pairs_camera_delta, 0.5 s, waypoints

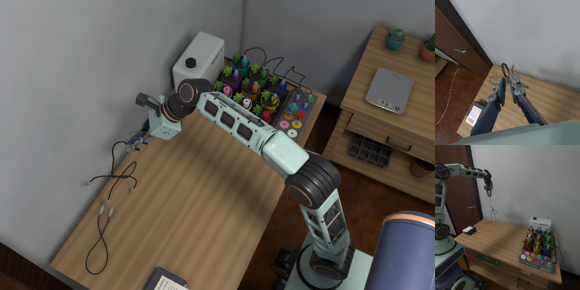R -240 -2 1169, -67 45 59, -14 -86 49, 12. Base. Camera 1511, 0 -50 -87

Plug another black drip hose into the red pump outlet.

position x=-5 y=-8 z=-16 rotation rx=-0.9 ry=-2.7 rz=+1.3 grip=-12
